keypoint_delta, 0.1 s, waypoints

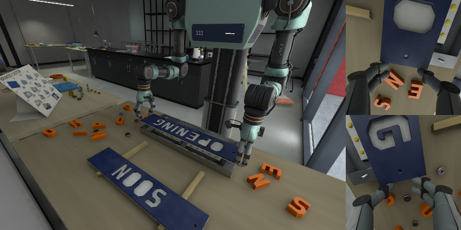R -138 398 750, -1 100 1, -74 0 -67, 35, tips 0 -26 145, 12 25 146, -12 25 146. L 272 399 448, 1 100 -1, 47 0 88, 58, tips 0 38 146, 12 -37 147, -12 -37 147. Base. Camera 479, 1 46 89, 100 -3 0

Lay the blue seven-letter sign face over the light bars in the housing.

R501504493506500501498500495t500496501i500500500m500500500 L491504494501500504495500496t500502499i500501500m500500500 B500501500
